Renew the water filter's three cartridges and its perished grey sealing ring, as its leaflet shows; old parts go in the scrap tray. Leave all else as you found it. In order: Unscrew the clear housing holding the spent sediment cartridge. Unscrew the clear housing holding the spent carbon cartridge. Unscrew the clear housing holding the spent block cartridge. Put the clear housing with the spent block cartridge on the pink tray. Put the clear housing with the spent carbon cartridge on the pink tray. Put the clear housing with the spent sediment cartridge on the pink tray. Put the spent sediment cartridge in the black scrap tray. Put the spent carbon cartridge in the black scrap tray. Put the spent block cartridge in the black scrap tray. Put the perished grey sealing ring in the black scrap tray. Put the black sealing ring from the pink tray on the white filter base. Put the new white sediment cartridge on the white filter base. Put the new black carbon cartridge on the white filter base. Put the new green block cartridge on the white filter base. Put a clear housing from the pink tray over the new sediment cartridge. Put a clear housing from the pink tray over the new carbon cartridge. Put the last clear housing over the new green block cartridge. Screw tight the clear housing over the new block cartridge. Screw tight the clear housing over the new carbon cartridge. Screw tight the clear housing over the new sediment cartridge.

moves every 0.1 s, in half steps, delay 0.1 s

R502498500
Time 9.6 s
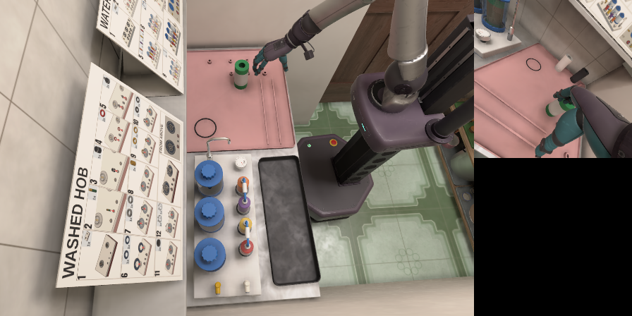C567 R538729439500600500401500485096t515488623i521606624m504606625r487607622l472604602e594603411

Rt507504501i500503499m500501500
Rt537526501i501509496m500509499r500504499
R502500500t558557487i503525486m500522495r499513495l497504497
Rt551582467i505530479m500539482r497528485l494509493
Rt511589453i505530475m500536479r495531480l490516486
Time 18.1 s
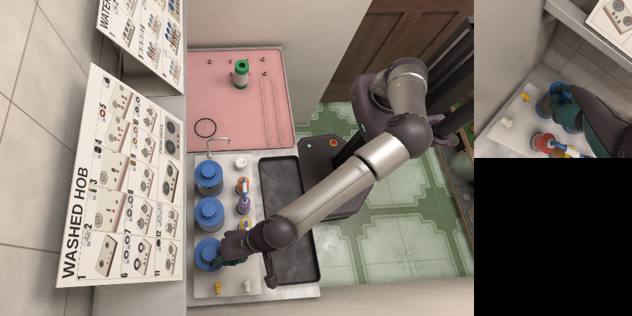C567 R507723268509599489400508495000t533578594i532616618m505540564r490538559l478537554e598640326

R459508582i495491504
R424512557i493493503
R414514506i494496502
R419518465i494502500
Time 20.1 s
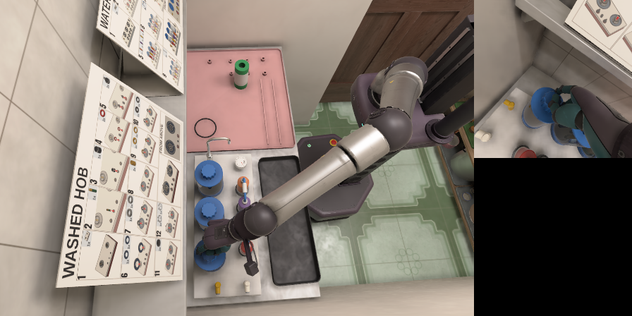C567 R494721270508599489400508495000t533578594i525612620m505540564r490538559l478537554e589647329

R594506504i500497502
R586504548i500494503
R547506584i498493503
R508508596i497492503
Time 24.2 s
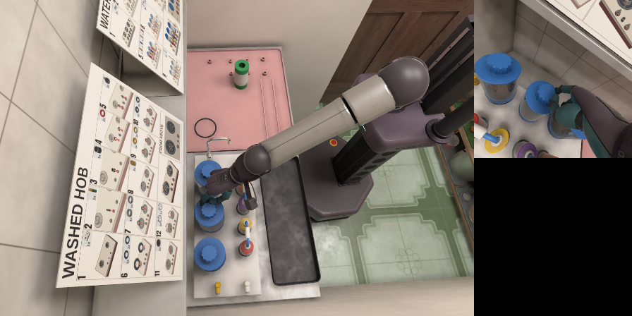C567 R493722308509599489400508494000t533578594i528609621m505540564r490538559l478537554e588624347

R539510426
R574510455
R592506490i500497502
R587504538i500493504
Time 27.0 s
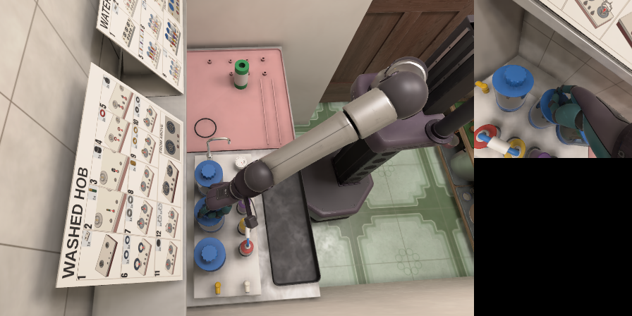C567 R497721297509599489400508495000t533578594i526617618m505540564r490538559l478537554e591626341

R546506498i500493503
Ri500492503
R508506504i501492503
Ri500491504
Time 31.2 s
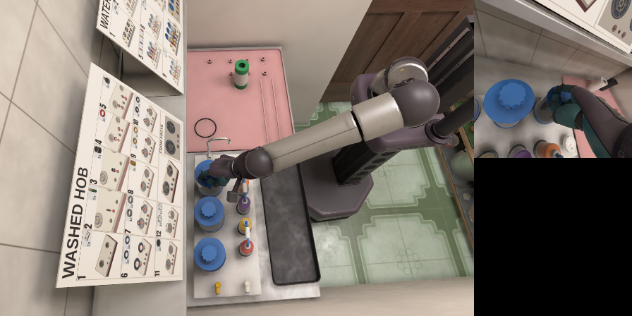C567 R497722320503599486411509544000t533578594i530618618m505540564r490538559l478537554e599626337

R561504571
R518508591i496492504
R476510591
R439510564i495497502
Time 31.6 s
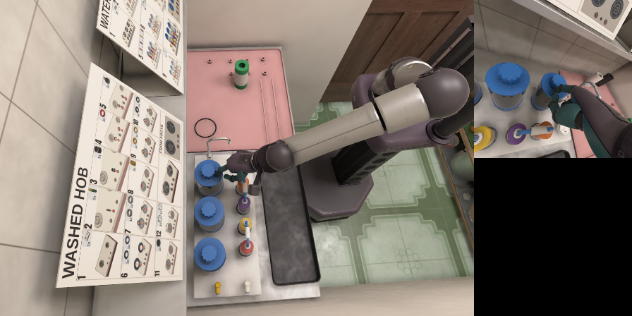C567 R506722327502599485410509544000t533578594i532609621m505540564r490538559l478537554e603620340

R417514533i495500500
R417514481i496502499
R438510441i498500500
R481510419i499501499
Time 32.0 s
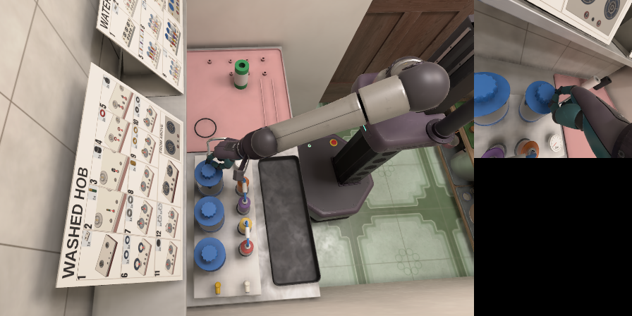C567 R492721333502599486411508545000t533578594i526607622m505540564r490538559l478537554e592625342

R524508415i500501499
R565506437i500499500
R589504470i501496502
R591504520i500491504
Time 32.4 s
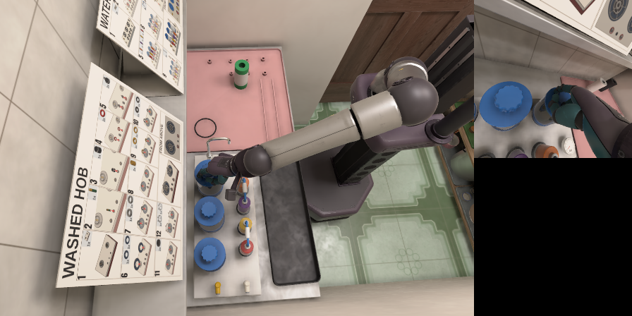C567 R495722320503599486411509545000t533578594i529616618m505540564r490538559l478537554e598626338

R574504561
R532506587i497491504
R492508594
R451510572i495495502
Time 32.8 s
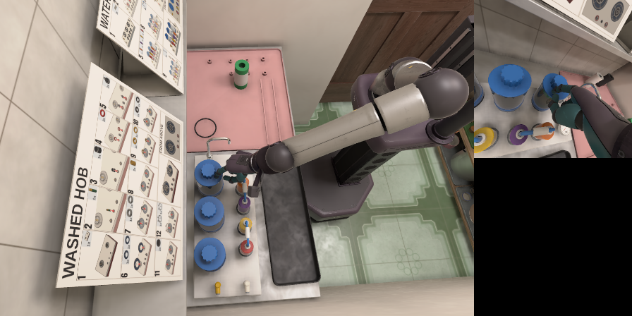C567 R506721328502599485410508544000t533578594i532608622m505540564r490538559l478537554e602619342

R422514545i496499500
R414514496i496505499
R428512453i498502500
R467510423i499502499
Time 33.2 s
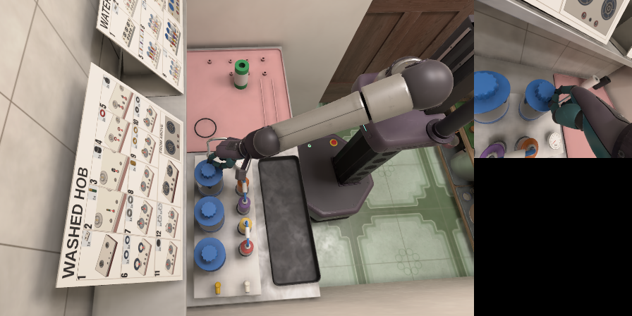C567 R493720334502599486411508545000t533578594i527607622m505540564r490538559l478537554e593624343

R510508414i500501500
R553508428
R580504453
R571502479i500492503
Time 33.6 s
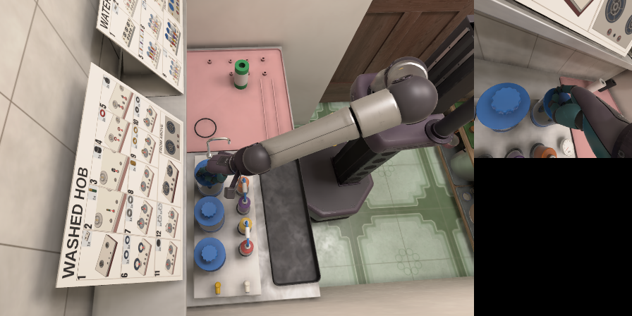C567 R492721322503599486411509545000t533578594i528617619m505540564r490538559l478537554e594627339

Ri498490504
R516504503i499490504
Ri499491503
R506506500i499491503
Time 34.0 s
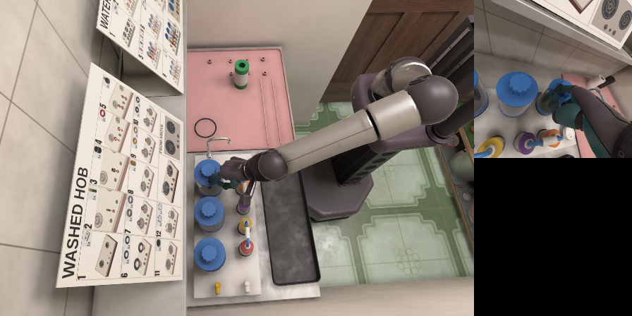C567 R501720319503599486411509545000t533578594i529614620m505540564r490538559l478537554e600624338

Ri498491503
R504488500500500498500i498489504
R506472498500500496500
R506452496i498490503
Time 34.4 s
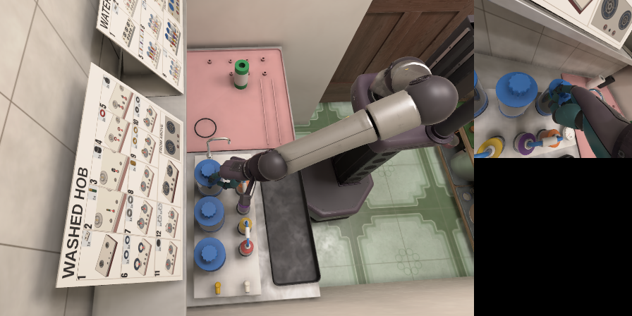C567 R501720319503599486411509545000t533578594i529612621m505540564r490538559l478537554e600624337

R504434498i500501500
R504440500i501506498
R504460500i502507498
hold
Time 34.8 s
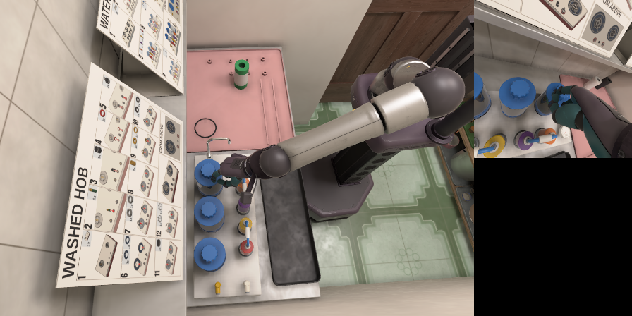C567 R502710318504599486411510545000t533578594i528607623m505540564r490538559l478537554e603620341

hold
hold
hold
Rt500498502m500500501
Rt499485516i498499501m500498513
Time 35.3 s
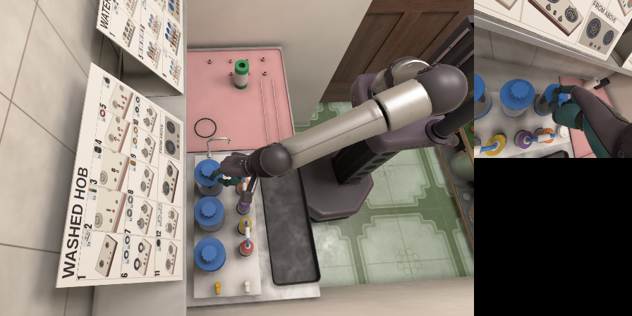C567 R502709318505599486411510545000t533578594i529609622m505540564r490538559l478537554e603620341

Rt493453531i496498502m500510540r500500502l500500501
Rt488426528i495497502m500541557r500501503l501501503
Rt486427513i497497502m501565546r500502506
Rt488451499m501557522l501501504
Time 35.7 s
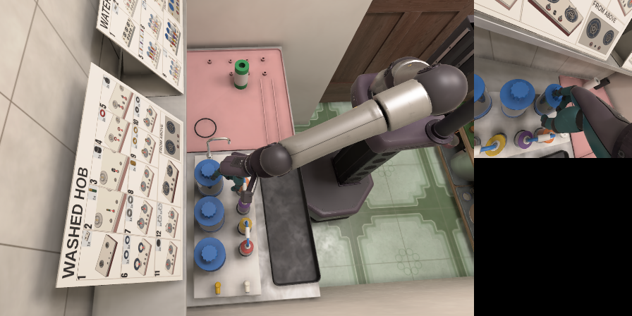C567 R502709318505599486411510545045t525523627i525608624m506560615r490538561l478538556e603620341

Rt492476496l500501503
Rm500511499l500500501
Rr500501501l500501501
hold
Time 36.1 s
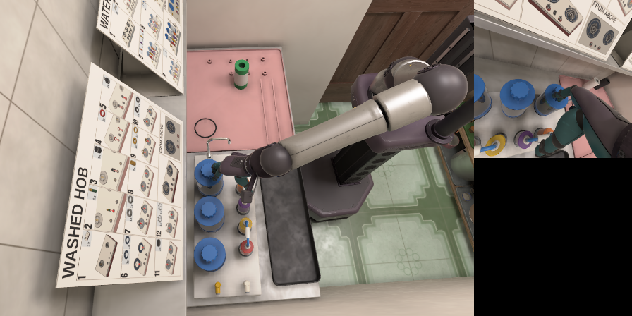C567 R502709318505599486411510545096t515488623i524605625m506606625r490540565l478539559e603620341

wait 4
R490492512502510500500t500510502i500493501m500492500
R477486521504520502500i500488501m500488500
R463482532508532502500t500509501m500488500
R452484538510538502500t500505500m500495500
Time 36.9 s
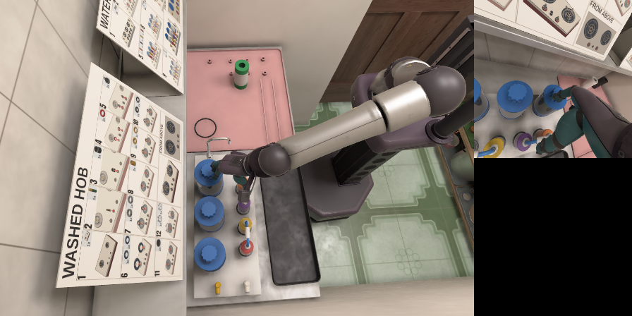C567 R499708320503599487415509551085t515496624i524594627m506597625r490540566l478539560e601622339

R446490542512540500500t500504500i500501499m500495500
R444498542512540500500m500499500
R444508538512540500500t500510501i499496500m500494500r500500499l501500499
R449518534512540500500t500502500i500498500m500499500r500500501l501500500
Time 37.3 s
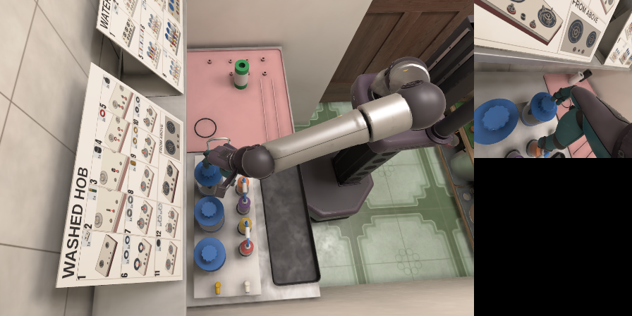C567 R491707326501600493427505568077t515500624i524593626m506592625r490540566l478539560e595629336

R459524526510534500500t500510500i500496500m500494500r500500499l500500499
R471526519508526498500t500497499i500500499m500501500r500500501l500499500
R486516511504516500500
Ri500502500
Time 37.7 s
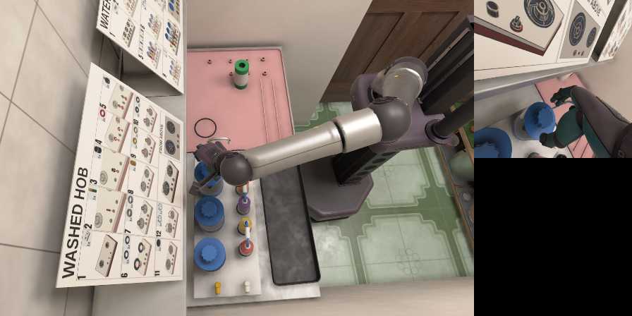C567 R483710331500600499443501582066t515508625i524589626m506588625r490540565l479539559e585641335

R500500502500502500500t500498500
Rl500501500
hold
R502500504
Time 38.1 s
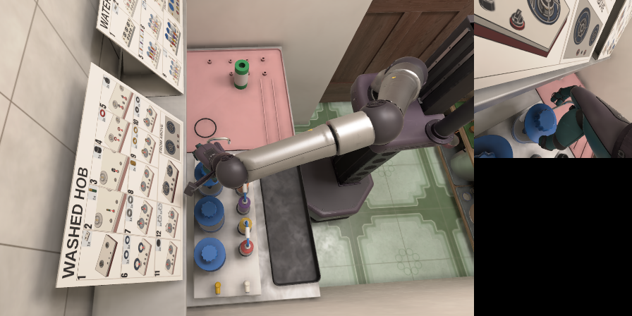C567 R482712331500600500445500584073t515503624i524591626m506591625r490540566l479539560e583643335

hold
R502500504t500505500i500496500m500495500
R502508502
R502520502t500505500i500496500m500495500
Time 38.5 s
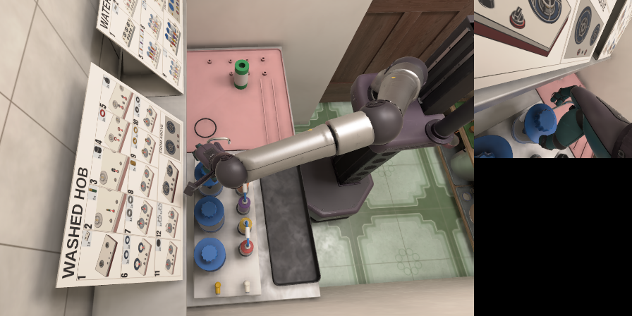C567 R482712331500600500445500584069t515505624i524589626m506588625r490540566l478539560e583643335

R504528504t500505500i500496500m500495500
R504530504t500505500i500496500m500495500
R504524504i500496500m500495500
R504516502t500504500i500495500m500495500
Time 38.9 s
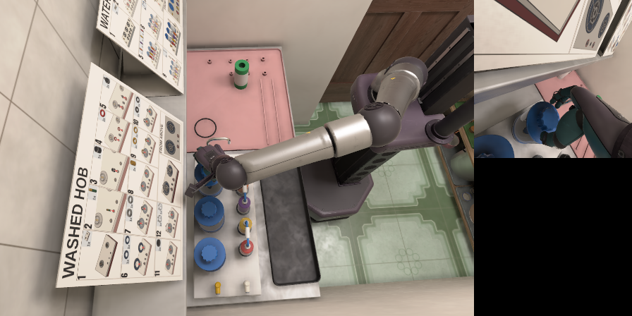C567 R482717332500600500445500584057t515511624i524584626m506582625r490540566l478539560e583645334

R502508502t500504500i500495500m500495500
Rt500504500i500495500m500495500
R502502502t500504500i500495500m500495500
R502500502t500504500i500495500m500495500
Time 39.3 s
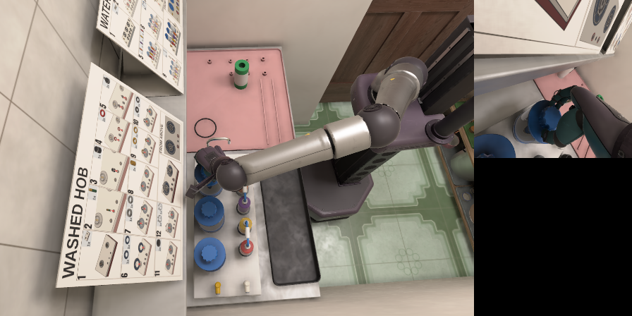C567 R482718331500600500445500584046t515515624i524578626m506575625r490540566l478539560e583645334

Rt500499500i500495500m501500500
Ri500495500
Rt500501500i500499500m500499500
R502498502500494500500t501512499i499495499m500494499r500500498l500500499
R502498502498456500500t502523496i499490498m499489497r500500497l501500497
